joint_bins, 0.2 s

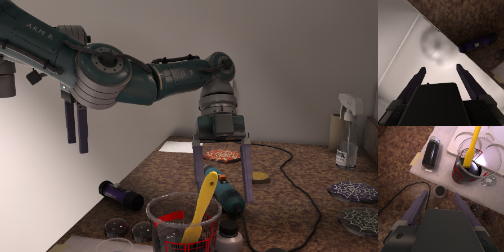R joints 51 27 -33 54 15 -109 117, 377 -389 84, -21 -46 -86, -91 42 0, 68. L joints 66 8 -85 107 68 -98 96, 241 -15 106, 0 0 -100, 0 -100 0, 80. Torso joints 698. Camera 0 -880 359, 51 82 -24, 85 -53 0

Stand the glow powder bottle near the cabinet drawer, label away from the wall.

126 126 128 119 127 138 128 217 128 128 128 128 128 128 128 255 128
